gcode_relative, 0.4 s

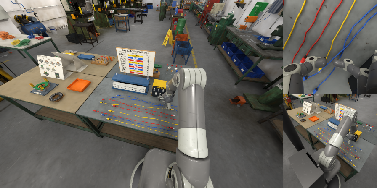R 643 103 69, 0 0 -100, 84 54 -1, 14, tips 0 -20 157, 30 121 161, 0 17 159, -30 124 157. Base. Camera 15 180 888, 64 19 -74, 29 -96 0

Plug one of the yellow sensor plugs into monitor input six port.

G91 G1 X-0.2 Y2.1 Z-51.7 A0.4 B-0.1 C-0.1 S13.4
M100 (thumb) 0.0 -0.1 1.2
M100 (index) 0.0 0.9 0.6
